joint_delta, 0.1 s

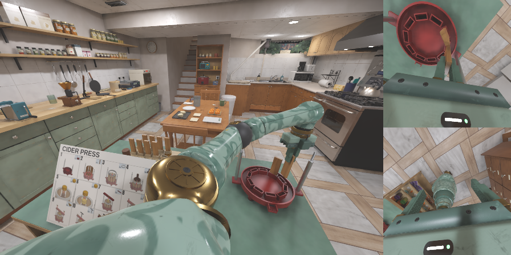R joints 151 93 -120 131 -129 142 -159, 298 -395 270, 0 1 -100, -57 -82 -1, 110. L joints 83 56 -58 55 118 -128 130, 533 541 184, -1 0 -100, 100 -1 -1, 11. Torso joints 343. Base. Head 86 25. Camera 71 93 562, 6 90 -43, 100 -7 0

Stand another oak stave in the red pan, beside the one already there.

L471504505508477541476489 B500500500 E500500
